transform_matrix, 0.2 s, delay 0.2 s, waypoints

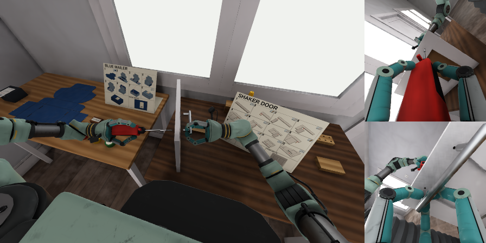R 444 114 270, -27 96 -2, 4 -1 -100, 7, tips 0 -12 132, 10 6 132, -9 6 132. L 384 319 270, 28 -96 -1, -83 -24 -50, 41, tips 0 25 146, 25 -16 145, -26 -16 146. Base. Head 16 48. Camera 102 25 726, 64 19 -75, 28 -96 0
right matrix: 0.961 0.043 -0.273 0.444 0.273 -0.005 0.962 0.114 0.040 -0.999 -0.017 0.270; gripper: 0.007; thumb: 0.000 -0.012 0.132; index: 0.010 0.006 0.132; middle: -0.009 0.006 0.132
left matrix: -0.477 -0.832 0.283 0.384 -0.147 -0.242 -0.959 0.319 0.867 -0.499 -0.007 0.270; gripper: 0.041; thumb: 0.000 0.025 0.146; index: 0.025 -0.016 0.145; middle: -0.026 -0.016 0.146
base: 0.000 0.000 0.000
head: 0.286 0.840

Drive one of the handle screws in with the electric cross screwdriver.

right matrix: 0.958 0.058 -0.280 0.442 0.280 0.004 0.960 0.123 0.057 -0.998 -0.012 0.270; gripper: 0.000; thumb: 0.001 -0.002 0.125; index: -0.008 -0.006 0.114; middle: 0.007 -0.003 0.118
left matrix: -0.478 -0.831 0.283 0.386 -0.145 -0.243 -0.959 0.312 0.866 -0.500 -0.004 0.271; gripper: 0.026; thumb: 0.000 0.014 0.141; index: -0.008 -0.007 0.129; middle: 0.007 -0.008 0.130
head: 0.290 0.840
